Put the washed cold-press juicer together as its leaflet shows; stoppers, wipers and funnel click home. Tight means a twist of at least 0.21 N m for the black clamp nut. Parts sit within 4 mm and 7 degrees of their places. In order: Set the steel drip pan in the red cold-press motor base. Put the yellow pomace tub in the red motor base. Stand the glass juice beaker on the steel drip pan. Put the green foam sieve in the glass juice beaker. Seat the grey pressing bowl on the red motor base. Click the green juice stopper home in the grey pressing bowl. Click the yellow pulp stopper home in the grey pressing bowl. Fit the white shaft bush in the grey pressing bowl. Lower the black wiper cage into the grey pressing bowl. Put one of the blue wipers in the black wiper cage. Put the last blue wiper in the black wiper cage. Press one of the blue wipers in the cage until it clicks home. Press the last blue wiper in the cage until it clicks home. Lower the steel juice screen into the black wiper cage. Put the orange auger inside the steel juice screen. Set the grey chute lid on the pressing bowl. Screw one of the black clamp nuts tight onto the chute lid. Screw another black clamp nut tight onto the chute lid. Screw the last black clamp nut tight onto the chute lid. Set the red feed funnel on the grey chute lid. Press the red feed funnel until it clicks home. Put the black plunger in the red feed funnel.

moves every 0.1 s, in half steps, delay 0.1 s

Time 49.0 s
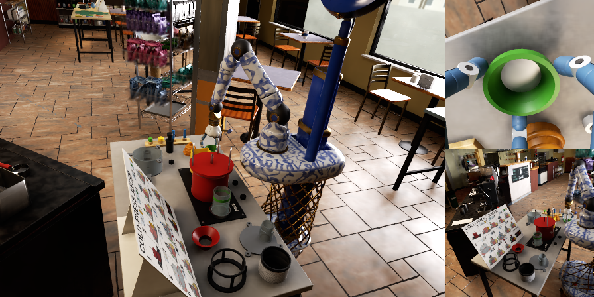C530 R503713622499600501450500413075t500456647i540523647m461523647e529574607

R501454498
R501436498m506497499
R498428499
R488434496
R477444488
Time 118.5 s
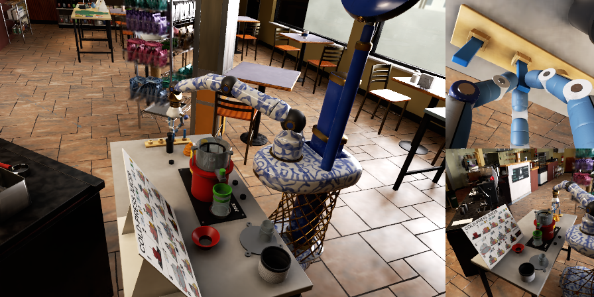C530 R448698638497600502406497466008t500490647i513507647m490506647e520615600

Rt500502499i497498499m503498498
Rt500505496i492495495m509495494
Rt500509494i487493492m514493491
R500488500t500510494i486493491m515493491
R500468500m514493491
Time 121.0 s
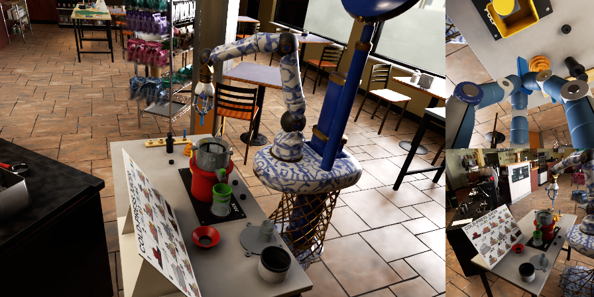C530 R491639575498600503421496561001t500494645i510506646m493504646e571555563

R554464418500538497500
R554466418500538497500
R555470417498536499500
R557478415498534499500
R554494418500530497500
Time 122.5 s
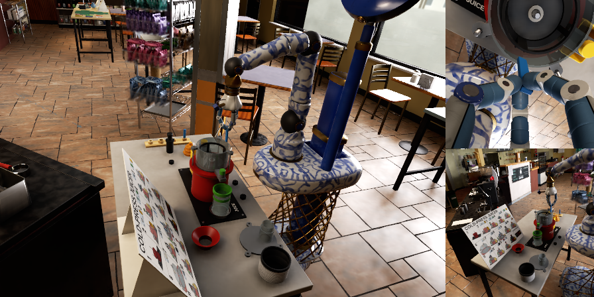C530 R519637535500600503466497594001t500494645i510506646m493504646e591552562

R507510497501496508500
R506514499
R503518500500500503500
R502518501
R505516504
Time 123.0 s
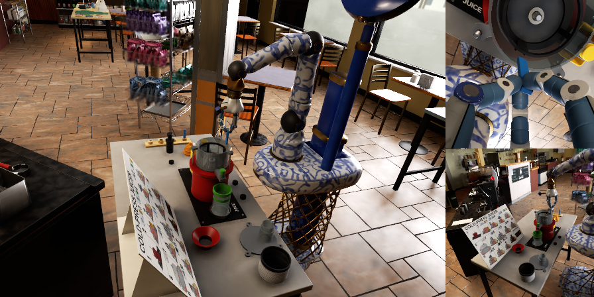C530 R519640535496600504464495593001t500494645i510506646m493504646e593552563

R503520502
R502524501
R498524499
R494524498
R494522498
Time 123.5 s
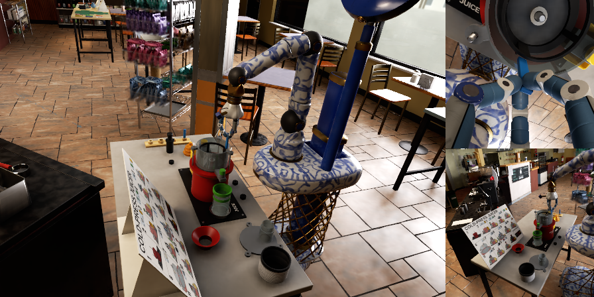C530 R520646535496600504465495593001t500494645i510506646m493504646e591552562

R498522499
R500520500t500506497i485495492
R500518500
R500518500
R500514500
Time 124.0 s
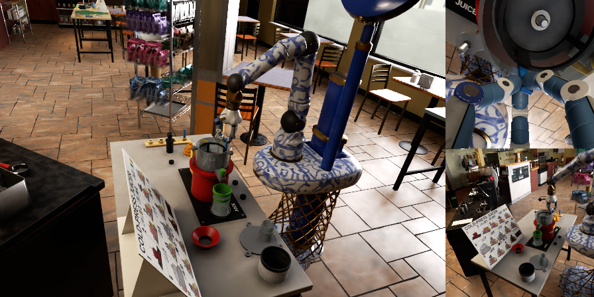C530 R519652535496600504465495593002t500494645i510506646m493504646e588553561

R500506500
hold
hold
Rt500503498i492498496m508498496
Rt500499500i499500500m501500500
Ri501500500m499500500
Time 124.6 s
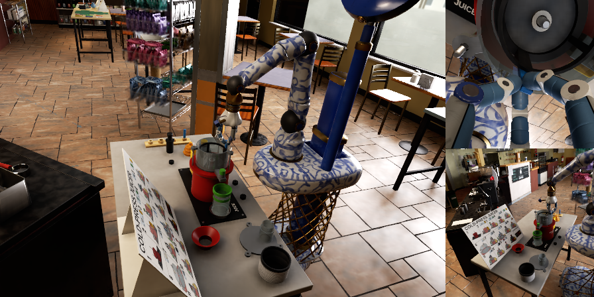C530 R519653535496600504465495593002t500493646i511506646m493504646e588553560

Rt500499500i501501500m498501500
Rt500498500i501501499
Rt500497500i501502500m497502501
Rt500496500i503502500m495503501
Ri503502500
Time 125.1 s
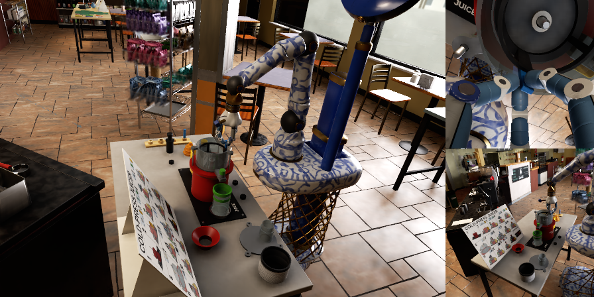C530 R519654535496600504465495593007t500490646i514507646m492505645e587553560

Ri501501500m494504501
Ri499500500
Ri497499500m496503501
Ri497498500
Rm498501501
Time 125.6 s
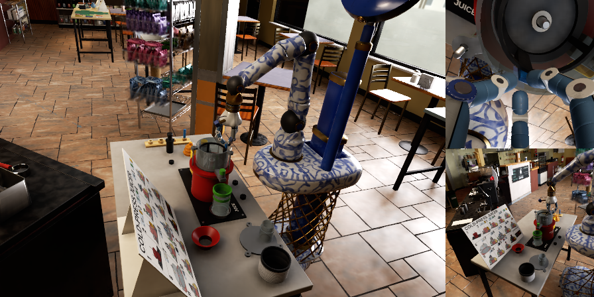C530 R519654535496600504465495593013t500488646i513508646m487508645e587553560

hold
hold
hold
R500488500t500491501i505503500m493503502
R500474500t500483501i510506501m487506502
R500460500t500486501m491504501
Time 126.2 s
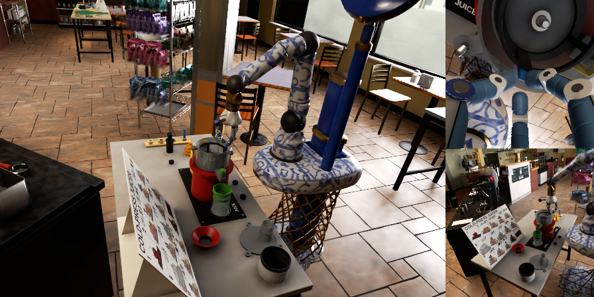C530 R519651535496600503465495593024t500480646i516509646m481511647e589552561

R499452502t500493500m496502500
R491456516501498498500t500499500
R483464534501492498500t500501500
R469482559500484500500
R460498580500476500500
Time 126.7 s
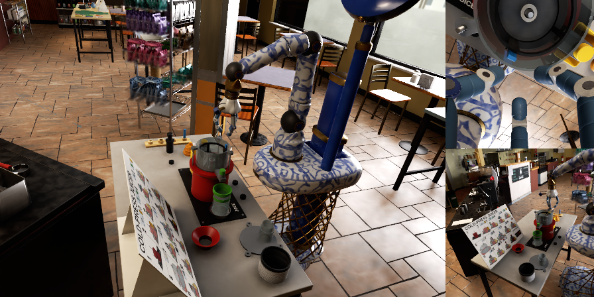C530 R515641542496600503459495591036t500474647i522513647m477513647e591552563

R454512588501470498500
R453522592501466498500
R453526592501464498500
R453530592501460498500
R453534589501458498500
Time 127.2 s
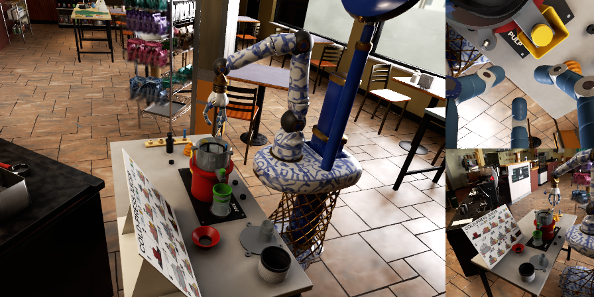C530 R504646565497600502434496575036t500474647i522513647m477513647e583553562

R453536589501458498500
R456538589500456500500
R456538589502454501500
R455540586502456501500
R455542586501456498500
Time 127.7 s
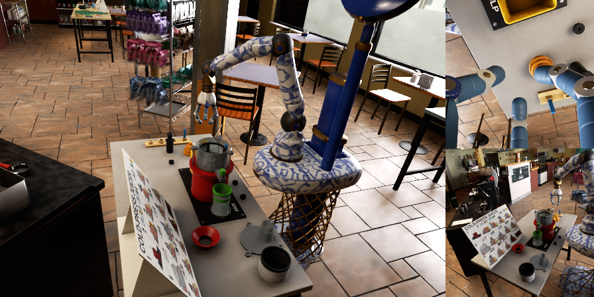C530 R490657592498600502408497539036t500474647i522513647m477513647e560559567

R455544586501456498500
R456546584500458500500
R456548584499460502500
R455550583499460502500
R456550582502464501500
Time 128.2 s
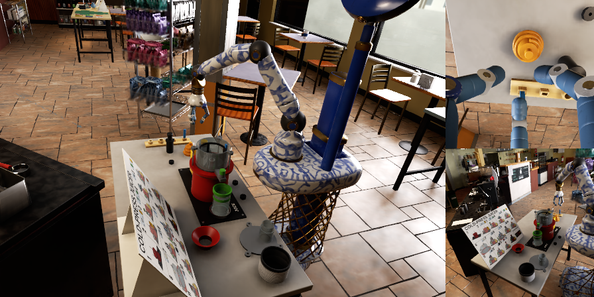C530 R479668613499600501400499504036t500474647i522513647m477513647e545568576

R457552580502466501500
R458554578500468500500
R458556578499472502500
R460556572500478503500
R465550561500482503500
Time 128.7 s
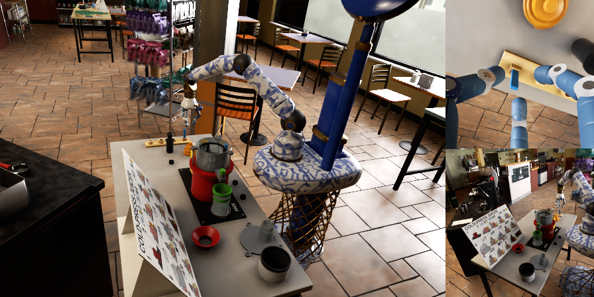C530 R468683635500600500403500474036t500474647i522513647m477513647e532586593

R474538543502488501500
R484526525502494501500
R492512511
hold
hold
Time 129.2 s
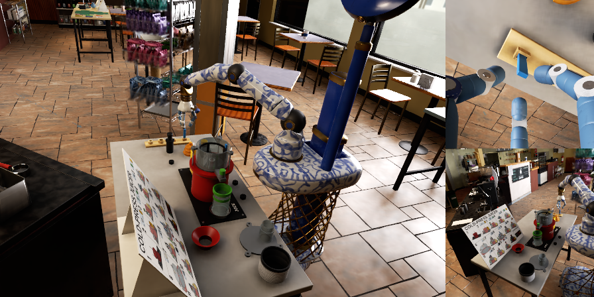C530 R463690644500600501406500466036t500474647i522513647m477513647e527600601

hold
hold
R500514497500498500500
R500530497
R500534500
R500528500
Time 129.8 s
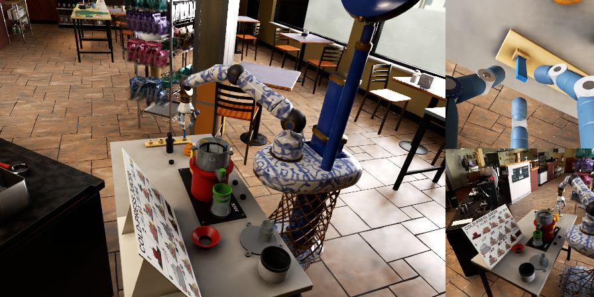C530 R463694644500600501406500466036t500474647i522513647m477513647e526601601

R500516500
hold
hold
hold
Rt500505500i495497500m505497500
hold
